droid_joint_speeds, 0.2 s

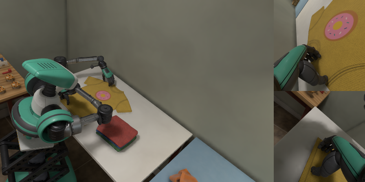R joints 102 -2 -94 109 82 -51 7, 243 229 19, 0 0 -100, -27 96 0, 61, tips 15 9 124, 21 85 125, 4 85 125, -12 85 122, -28 87 109. L joints 94 56 -76 62 116 -72 -77, 642 350 20, 14 4 -99, -28 96 0, 60, tips 15 -9 124, 21 -84 125, 4 -85 125, -12 -85 122, -27 -87 109. Torso joints 141. Base. Camera -71 -1031 1197, 48 63 -61, 86 -48 18

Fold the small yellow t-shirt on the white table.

[0.00, 0.00, 0.00, 0.00, 0.00, 0.00, 0.00, 0.37, 0.000, 0.000, 0.000, 0.000, 0.000, 0.000, 0.000, 0.000, 0.000, 0.000, 0.000, 0.000, 0.000, 0.000, 0.000, -0.01, -0.02, 0.00, -0.02, 0.00, 0.01, -0.01, 0.37, 0.000, 0.000, 0.000, 0.000, 0.000, 0.000, 0.000, 0.000, 0.000, 0.000, 0.000, 0.000, 0.000, 0.000, 0.000, 0.000, 0.000, 0.000, 0.00]
